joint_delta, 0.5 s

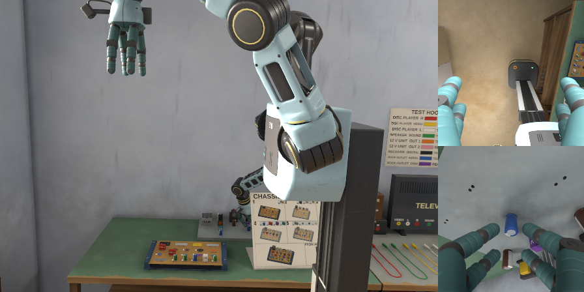R joints -38 43 27 62 36 -61 14, 63 -698 45, -30 -28 -91, 69 -72 0, 25, tips 19 -21 131, 19 21 131, -19 21 131, -19 -21 131. L joints 155 14 -140 56 -28 110 -66, 461 180 730, 0 0 -100, 0 -100 0, 112, tips 19 66 131, 19 -66 131, -19 -66 131, -19 66 131. Torso joints 856. Base. Camera 296 959 702, -4 -99 -17, -100 3 3

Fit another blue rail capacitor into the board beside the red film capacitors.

R500500500500499500501488t500506499i500494499m500494499r500507499 B500500500
